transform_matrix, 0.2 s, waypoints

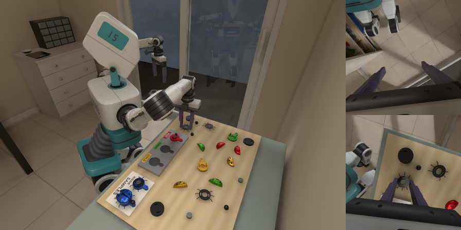R 312 -306 28, 0 0 -100, 57 -82 0, 42. L 440 201 89, 0 0 -100, 0 100 0, 128. Base. Camera -180 -940 672, 44 68 -58, 84 -54 -1
right matrix: 0.821 0.571 -0.002 0.312 0.571 -0.821 0.001 -0.306 -0.001 -0.002 -1.000 0.028; gripper: 0.042
left matrix: -1.000 0.000 0.000 0.440 0.000 1.000 0.000 0.201 0.000 0.000 -1.000 0.089; gripper: 0.128
base: 0.000 0.000 0.000

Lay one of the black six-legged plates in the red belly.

right matrix: 0.826 0.564 -0.002 0.310 0.564 -0.826 0.001 -0.307 -0.001 -0.002 -1.000 0.053; gripper: 0.032
